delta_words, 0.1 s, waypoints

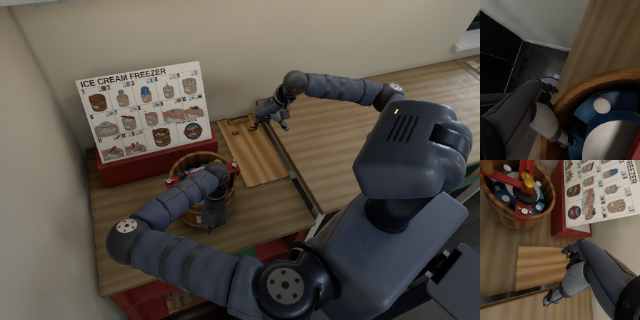R 155 781 772, 29 95 7, -93 27 24, 68, tips 15 -10 124, 15 102 125, 6 44 74, -10 40 66, -21 39 60. L -34 938 505, 13 91 40, 17 -42 89, 69, tips 15 10 123, 15 -104 124, 6 -44 74, -9 -40 66, -21 -39 60. Base. Camera 1063, 5 78 62, 100 -6 0

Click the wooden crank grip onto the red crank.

R down 1 open 1t499501500i500501500m500501501r500500499l500500500 L tipnear 1 tipleft 1 close 4t497496501i500501501m500500501r500500500l500500500 B500500499
